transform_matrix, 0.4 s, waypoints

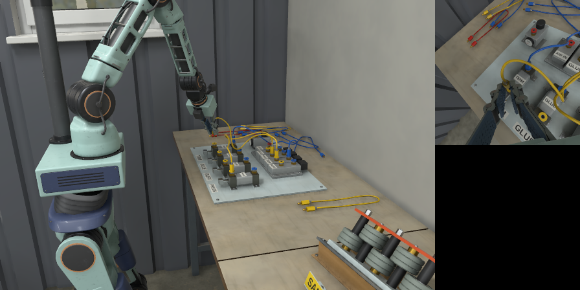R 440 385 979, 34 48 -81, 81 -59 -2, 12. Base. Camera 152 -1129 1454, 19 92 -33, 98 -21 -3
matrix: 0.486 0.807 0.336 0.440 0.646 -0.590 0.485 0.385 0.589 -0.019 -0.808 0.979; gripper: 0.012
base: 0.000 0.000 0.000

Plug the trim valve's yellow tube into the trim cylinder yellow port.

matrix: 0.485 0.807 0.337 0.440 0.646 -0.591 0.483 0.384 0.589 -0.017 -0.808 0.967; gripper: 0.000
